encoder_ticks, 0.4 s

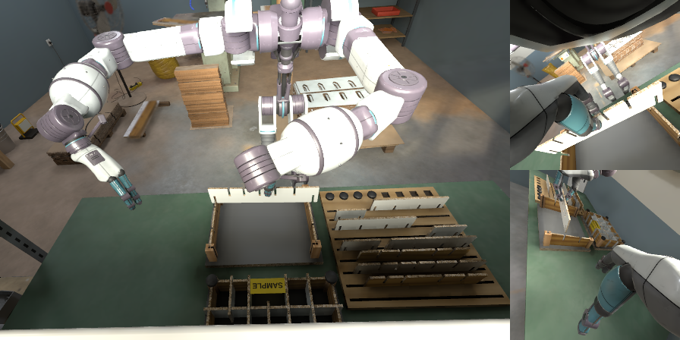R joints 98 86 -82 92 117 -60 -51, 623 -576 186, 0 0 -100, 66 75 0, 119, tips 21 -14 152, 30 130 154, 6 130 155. L joints 106 8 -90 71 122 -105 -113, 631 -114 177, -5 0 -100, 100 -1 -5, 1, tips 21 -46 154, 31 -67 155, 6 -69 155. Torso joints 498. Base. Camera 1139 -123 772, -70 -4 -71, 1 100 -6
3163,3026,1115,3095,3377,1370,1464,119,21,-14,152,30,130,154,6,130,155,3251,2138,1020,2859,3435,853,765,1,21,-46,154,31,-67,155,6,-69,155,498,0,0,2048

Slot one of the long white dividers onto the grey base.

3163,3026,1115,3095,3378,1370,1463,119,21,-14,152,30,130,154,6,130,155,3244,2132,1017,2862,3431,863,768,0,23,-58,149,30,-59,152,6,-65,153,498,0,0,2048
